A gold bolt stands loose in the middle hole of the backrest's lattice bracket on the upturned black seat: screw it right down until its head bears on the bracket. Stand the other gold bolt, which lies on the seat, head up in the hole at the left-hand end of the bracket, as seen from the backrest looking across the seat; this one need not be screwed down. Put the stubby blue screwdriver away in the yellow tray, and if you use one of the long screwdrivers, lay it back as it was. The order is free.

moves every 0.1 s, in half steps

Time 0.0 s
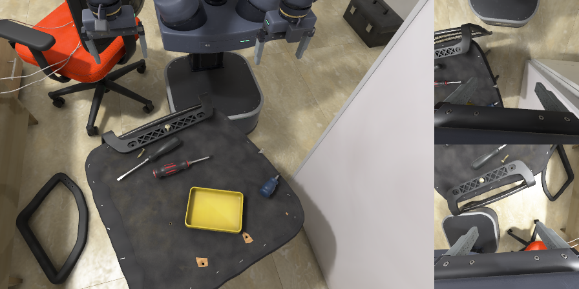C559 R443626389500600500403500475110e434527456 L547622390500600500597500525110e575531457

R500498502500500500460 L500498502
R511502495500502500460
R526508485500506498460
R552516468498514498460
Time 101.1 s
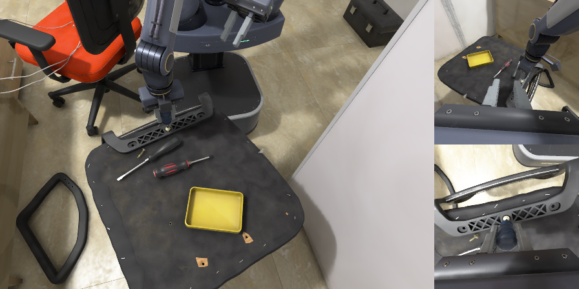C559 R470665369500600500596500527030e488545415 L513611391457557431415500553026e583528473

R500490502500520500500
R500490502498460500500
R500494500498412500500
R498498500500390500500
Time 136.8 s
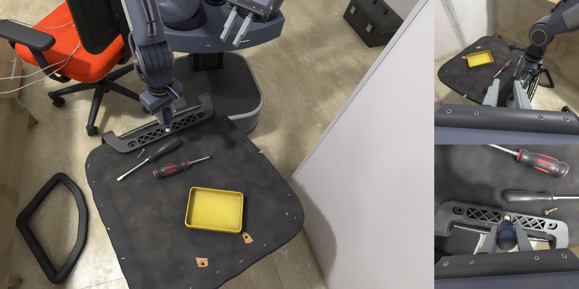C559 R470664368500600500438500421030e450544412 L513611391457557431415500553026e583527473

R502498502500386500500
R500498502500386500500
R500498502500386500500
R500498502500388500500
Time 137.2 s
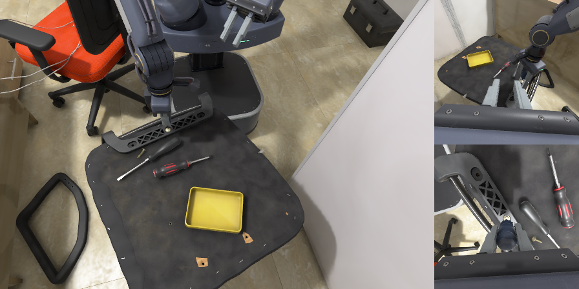C559 R470664369500600500516500401030e443546411 L513611391457557431415500553026e583528473

R500500502500384500500
R500500502500384500500
R500498502500386500500
R500498504500386500500
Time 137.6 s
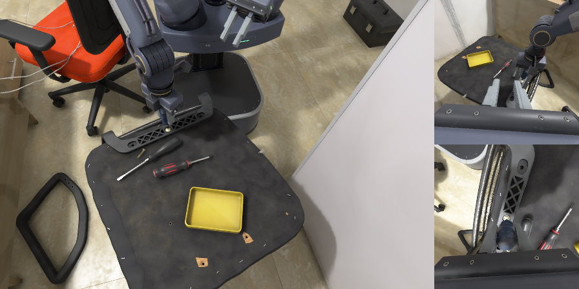C559 R470664369500600500584500446030e436549411 L513611391457557431415500553026e583528473

R500498502500386500500
R500500502500394500500
R500506500500432498500
R500512502
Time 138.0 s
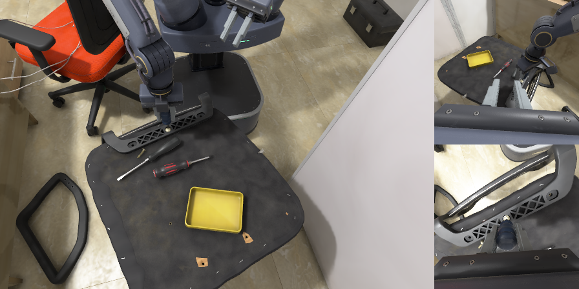C559 R470665369500600500599500514030e431552410 L513611391457557431415500553026e583528473

R502508502498496500500
hold
hold
hold
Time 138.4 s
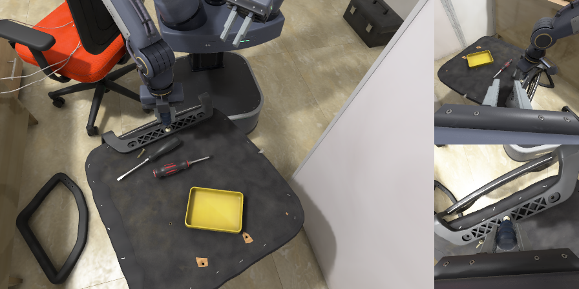C559 R470666369500600500599500516030e431553410 L513611391457557431415500553026e583528473

R500506502500548498500
R502506502500594498500
R502506500500616500500
R502504500500618500500
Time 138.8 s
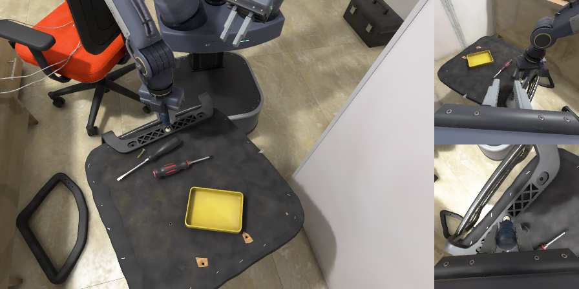C559 R470666369500600500593500464030e435550410 L513611391457557430415500553026e583528472

R502504500500616500500
R502504500500618500500
R502504502500616500500
R500504502498618500500
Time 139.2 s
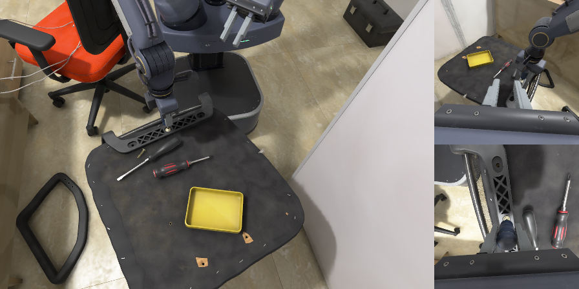C559 R470666369500600500536500407030e442547410 L513611391457557431415500553026e583528473

R500504502498616500500
R500504500500620500500
R500504500500618498500
R500504502500618500500
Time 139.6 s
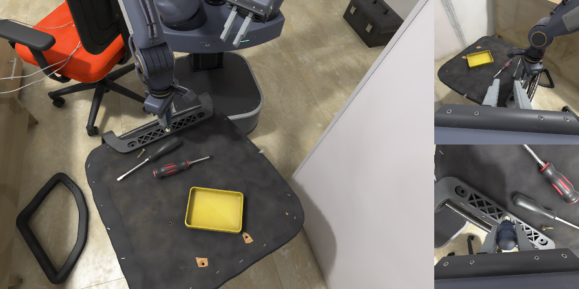C559 R470666368500600500455500411030e448545411 L513611391457557430415500553026e583528473

R500504502500618500500
R500504502500616500500
R500504502500618500500
R500504502500620500500
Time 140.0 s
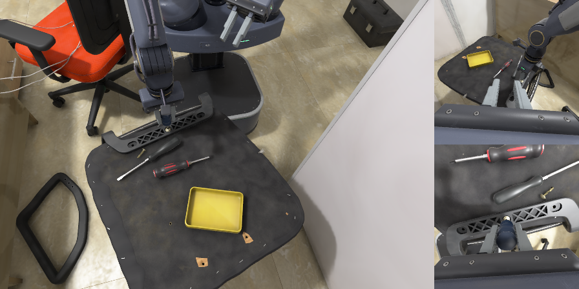C559 R470666368500600500403500474030e456543411 L513611391457557430415500553026e583528473

R500504502500616500500
R500504502500618500500
R500504502500618500500
R500504502498618500500
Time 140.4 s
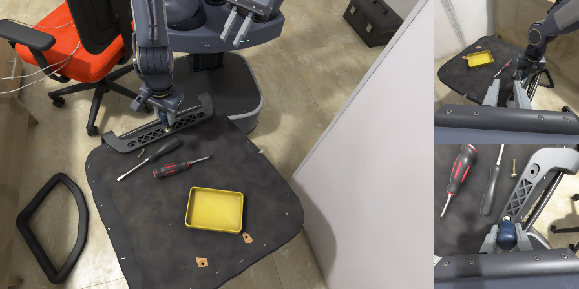C559 R470666368500600500416500555030e465542412 L513611391457557430415500553026e583528473

R500504504498616500500
R500504504498618500500
R500504502500620500500
R502504502500616500500
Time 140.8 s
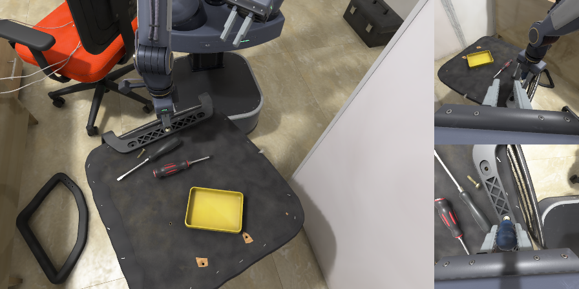C559 R470666368500600500485500599030e475543413 L513611391457557430415500553026e583528473

R502504502500616500500
R502504502500618500500
R502504502500616500500
R502504502498618500500
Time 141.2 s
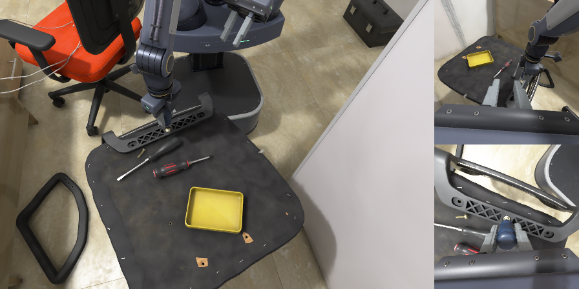C559 R470666369500600500563500577030e485545414 L513611391457557430415500553026e583528473

R502506502498616500500
R502504502500610500500
R500498502500572500500
R500492502500520500500
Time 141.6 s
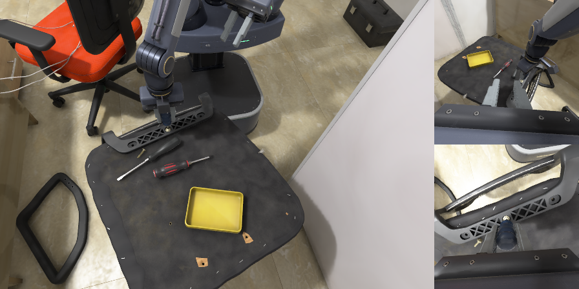C559 R470666369500600500598500518030e495548415 L513611391457557431415500553026e583528473

R500492502500460500500
R500494500500412500500
R498496500500390500500
R498496500500386500500
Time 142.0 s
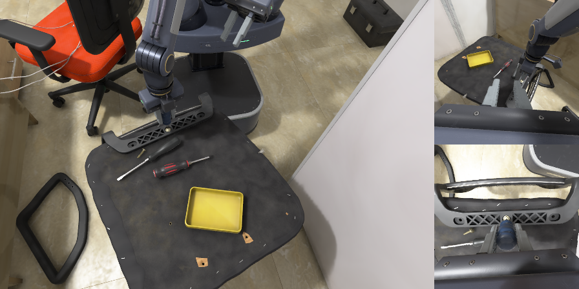C559 R470665369500600500577500563030e488545415 L513611391457557431415500553026e583528473

R500498500500384500500
R500498500500388500500
R500498500500386500500
R500498500500384500500
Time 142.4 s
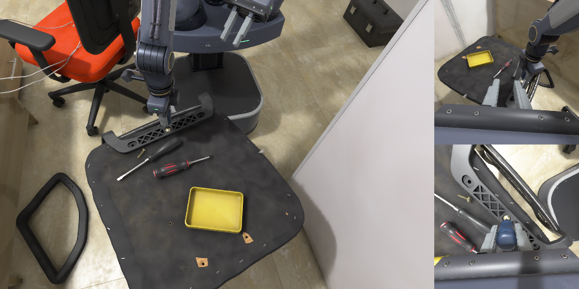C559 R470665369500600500503500600030e478542414 L513611391457557431415500553026e583527473

R500498500500388500500
R500498500500388500500
R500498500500386500500
R502500502500384500500
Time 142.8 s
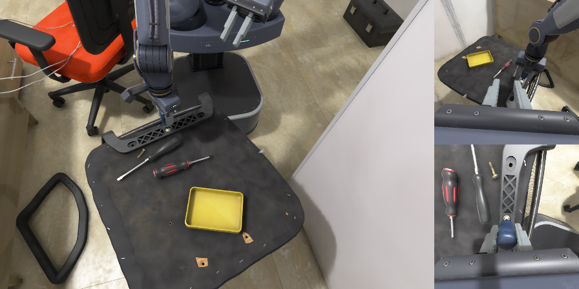C559 R470665368500600500428500569030e468542413 L513611391457557431415500553026e583528473

R502498502500388500500
R502498502500386500500
R500498500500388500500
R500500500502388500500
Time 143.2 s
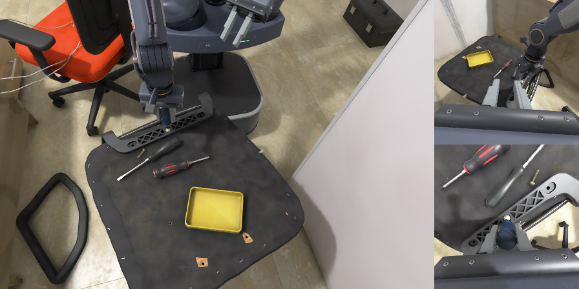C559 R470665368500600499400500493030e459542412 L513611391457557431415500553026e583528473

R502498502500388500500
R502498502500386500500
R502498502500386500500
R500498502500388500500
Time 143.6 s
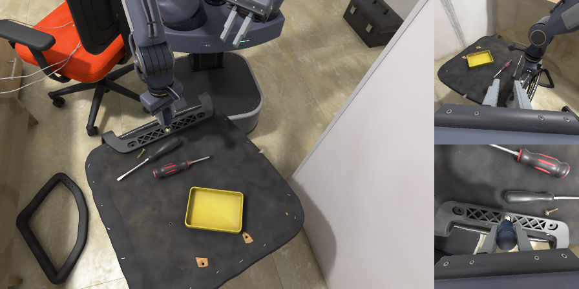C559 R470665368500600500438500422030e450544412 L513611391457557431415500553026e583528473

R500498502500386500500
R500500504500386500500
R500500502500384500500
R500498502500388500500
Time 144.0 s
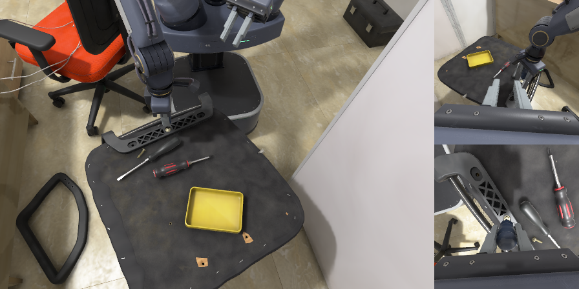C559 R470665369500600500506500400030e443546411 L513611391457557431415500553026e583528473

R502498502498384500500
R500498502498384500500
R500498502500384500500
R500498502500384500500
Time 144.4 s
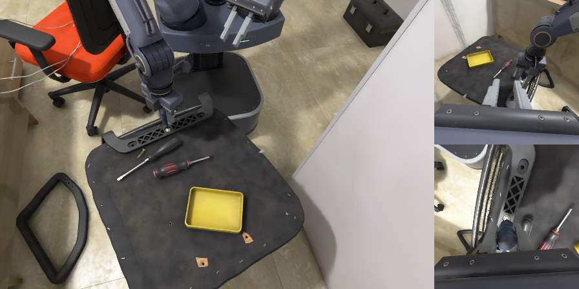C559 R470665369500600500585500447030e436549411 L513611391457557431415500553026e583528473

R500500502500388500500
R500500502500394500500
R500504502500430500500
R500510502
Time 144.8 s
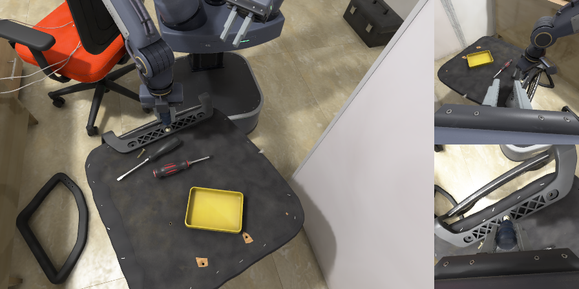C559 R470665369500600500599500514030e431552410 L513611391457557431415500553026e583528473

R500508502500496500500
hold
hold
R502506502500548500500
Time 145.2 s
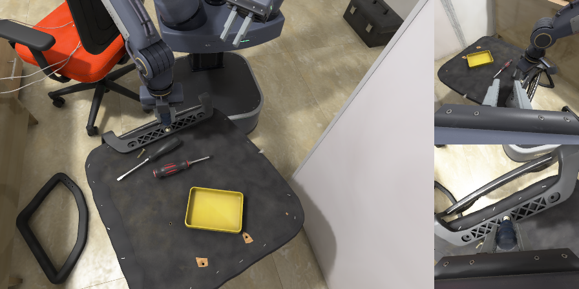C559 R470666369500600500599500513030e431553410 L513611391457557431415500553026e583528473

R502506502500594500500
R502506502500614500500
R502506502500616500500
R502504502500616500500
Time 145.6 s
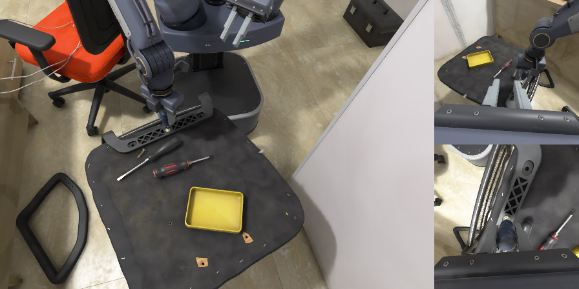C559 R470666369500600500578500437030e437550410 L513611391457557430415500553026e583528472

R500504502500616500500
R500504502500618500500
R500504502500616500500
R500504502500616500500
